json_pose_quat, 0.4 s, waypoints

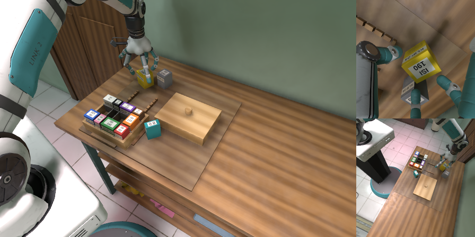R 634 367 108, -1 0 -100, 99 -14 -1, 74, tips 0 -45 147, 113 -37 129, 27 37 147, -26 37 146, -112 -37 129. Base. Camera 149 -304 685, 48 46 -75, 68 -73 -1
{"arm": {"position": [0.634, 0.367, 0.108], "rotation": [0.002, -0.754, -0.657, 0.004], "gripper": 0.074, "thumb": [0.000, -0.045, 0.147], "index": [0.113, -0.037, 0.129], "middle": [0.027, 0.037, 0.147], "ring": [-0.026, 0.037, 0.146], "little": [-0.112, -0.037, 0.129]}, "base": [0.000, 0.000, 0.000]}

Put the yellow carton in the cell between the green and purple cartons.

{"arm": {"position": [0.651, 0.370, 0.109], "rotation": [0.000, -0.761, -0.649, 0.001], "gripper": 0.075, "middle": [0.027, 0.037, 0.146]}}
